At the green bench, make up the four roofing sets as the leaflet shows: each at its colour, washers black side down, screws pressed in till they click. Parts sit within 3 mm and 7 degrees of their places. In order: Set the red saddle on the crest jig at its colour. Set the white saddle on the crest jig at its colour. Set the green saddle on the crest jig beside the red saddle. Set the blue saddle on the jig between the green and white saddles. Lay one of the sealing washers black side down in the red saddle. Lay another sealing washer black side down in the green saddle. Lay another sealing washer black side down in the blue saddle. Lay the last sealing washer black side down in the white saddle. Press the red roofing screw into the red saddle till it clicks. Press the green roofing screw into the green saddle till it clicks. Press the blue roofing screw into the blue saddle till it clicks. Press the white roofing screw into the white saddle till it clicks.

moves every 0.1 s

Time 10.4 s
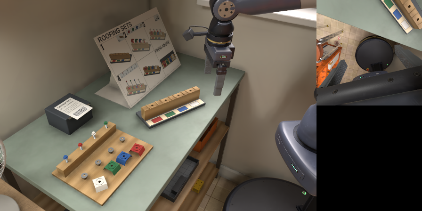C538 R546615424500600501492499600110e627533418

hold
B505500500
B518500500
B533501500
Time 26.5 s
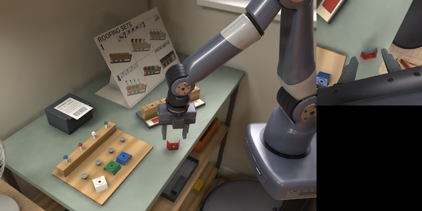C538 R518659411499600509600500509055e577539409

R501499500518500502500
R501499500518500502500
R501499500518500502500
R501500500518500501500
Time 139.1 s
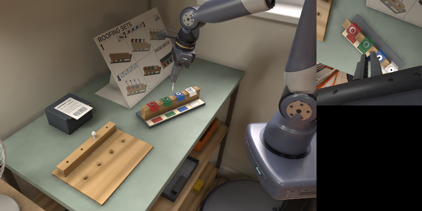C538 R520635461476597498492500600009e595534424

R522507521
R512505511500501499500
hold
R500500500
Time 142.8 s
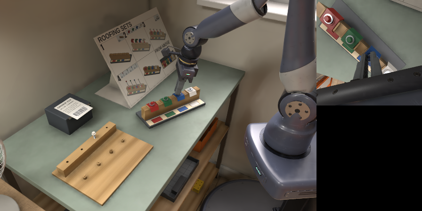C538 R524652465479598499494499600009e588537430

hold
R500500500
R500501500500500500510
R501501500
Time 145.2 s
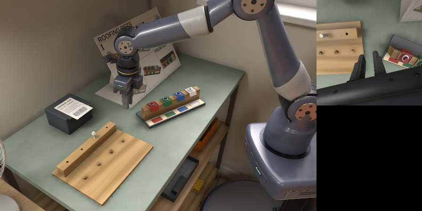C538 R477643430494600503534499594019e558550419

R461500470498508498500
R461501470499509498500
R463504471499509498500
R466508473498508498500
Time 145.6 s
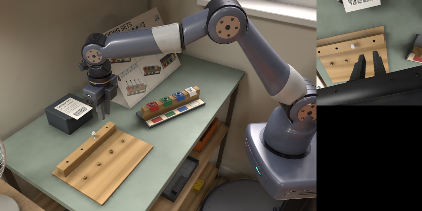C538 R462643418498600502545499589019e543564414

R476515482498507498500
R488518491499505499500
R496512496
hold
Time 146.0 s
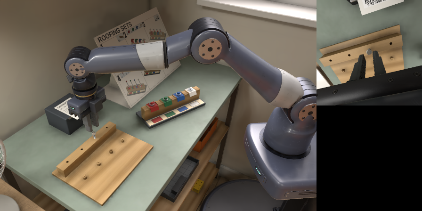C538 R453650411501600501553499585019e536575412

hold
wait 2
R501499501
hold
R502498501
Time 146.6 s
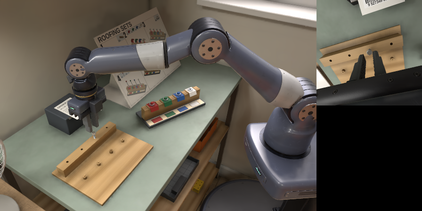C538 R453650411501600501553499585019e536575412

hold
R501499501
hold
hold
R501505500
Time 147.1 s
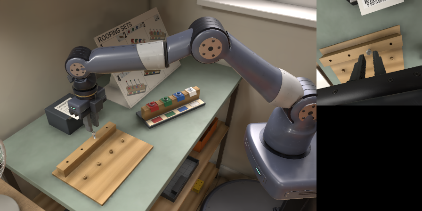C538 R453650412501600501553499585019e536575412

R501511500
R500512500
R500508500
R501505500
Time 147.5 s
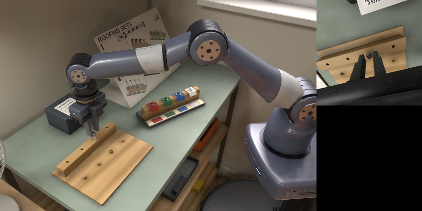C538 R453655412501600501553499585019e535576412

hold
hold
R501500500500500500481
hold
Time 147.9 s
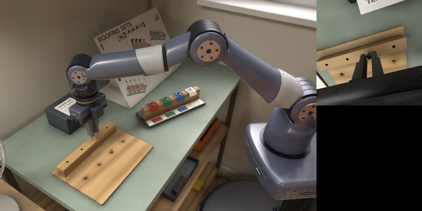C538 R453656411501600501553499585010e535576412

hold
R501499501
hold
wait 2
R501485500
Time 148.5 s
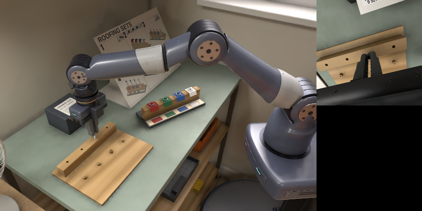C538 R453656412501600501553499585009e535576412

R502470502
R511462508500502500500
R521463516500505500500
R532471523500506500500
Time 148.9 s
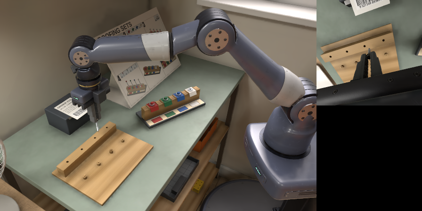C538 R457641415500600501556499583009e541567414

R539482528500506500500
R542489531500506500500
R543492531500506500500
R543495531500506499500
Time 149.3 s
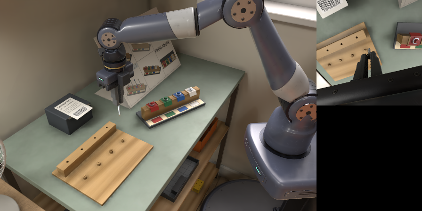C538 R475636428500600500563500578009e556552419

R543496531500506499500
R543498532500506500500
R543498532500506500500
R543499532500506499500
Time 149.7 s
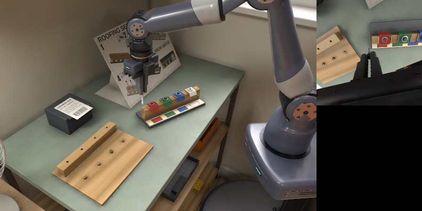C538 R494635441500600500570500571009e570543423

R543499532501506500500
R542500531501506500500
R543500531500506499500
R543500531500506499500
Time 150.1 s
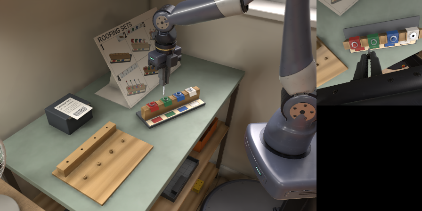C538 R513635455500600500576500565009e583538426

R543501532501506500500
R542502531501506500500
R540503530500506500500
R533505525500504499500
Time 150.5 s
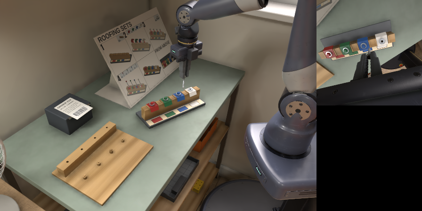C538 R532636469500600500582500557009e593535427

R524506518501503499500
R512504509
R504501502
R500499500500500500500
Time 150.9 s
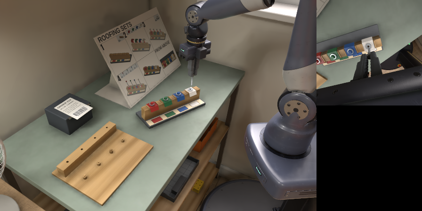C538 R539638473500600501584499555009e595535428

hold
R500500500
R499504500501500501500
R499508500503500501500
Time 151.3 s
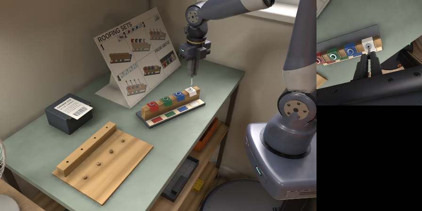C538 R538638473500600501584500555009e595535428

R500509499
R500508499
R500508500
R500509500
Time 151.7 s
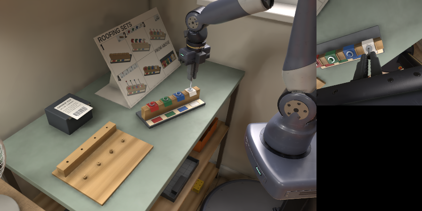C538 R538642473500600503584499555009e594535429

R501506500
hold
R500500500
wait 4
R500500499
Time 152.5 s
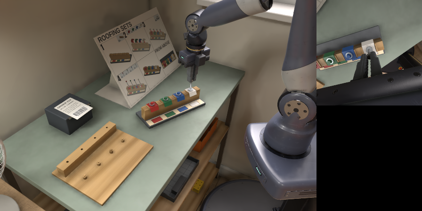C538 R538644473500600503584499555009e593536429

hold
R500500500
hold
hold
R500509500
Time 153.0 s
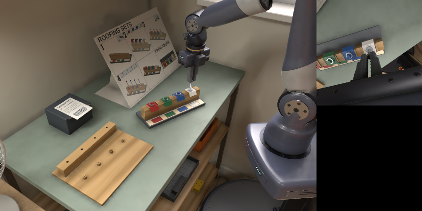C538 R538644473499600503584499555009e593536429

R500518500
R500519500
R501517500
R501515500
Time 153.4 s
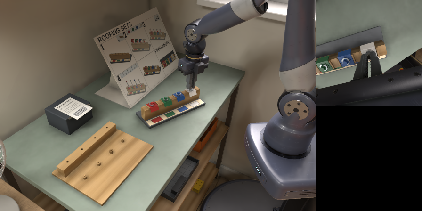C538 R538653473500600503583499555009e589537432

R500513500
R500513500
R500517500
R500517500
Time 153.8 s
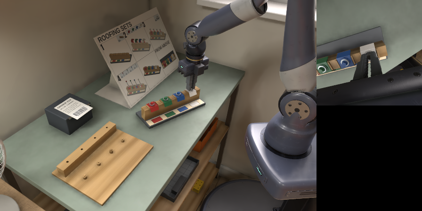C538 R538653473499600504583499555009e587537433

R500515500
R500507500
R500499500
R500497500
hold
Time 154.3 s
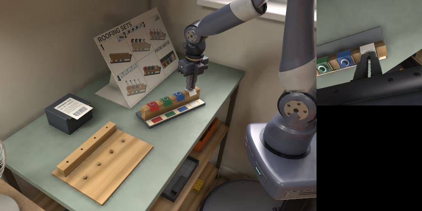C538 R538653473500600503583499555009e588538433

hold
hold
R500501499
R500502499500500500510
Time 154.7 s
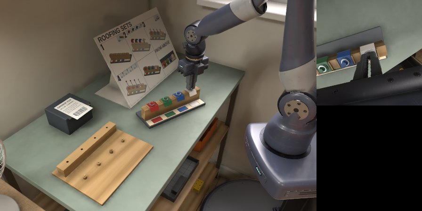C538 R538653473500600503583498555009e588537433

R500502500500500500509
hold
hold
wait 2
R500487500
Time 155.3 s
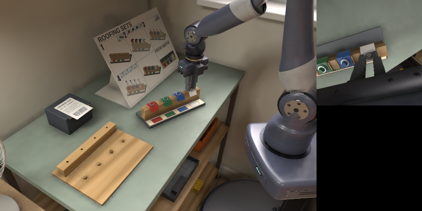C538 R538653473500600503583498555018e588538433

R500474499500500500540
R499464495499500500540
R496459489499500500540
R493460482499500500540
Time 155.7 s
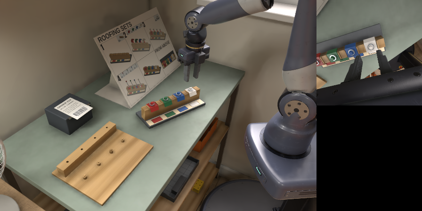C538 R537639471500600502584499555039e595535427

R491465477498500499500
R492474479
R494482484
R497491492499500500500
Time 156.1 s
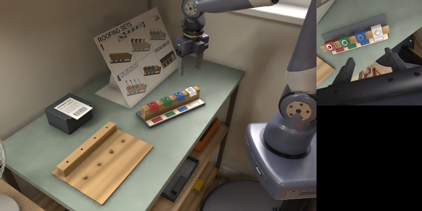C538 R533627462500600501584499555070e599533422

R499497497
hold
hold
hold
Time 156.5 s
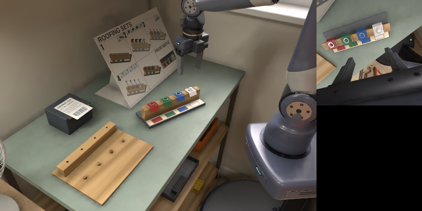C538 R533626461500600500584499555070e600533422

hold
hold
hold
hold
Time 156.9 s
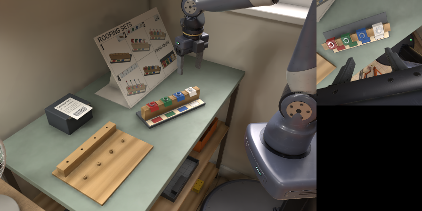C538 R533626461500600500584499555070e600533422

done
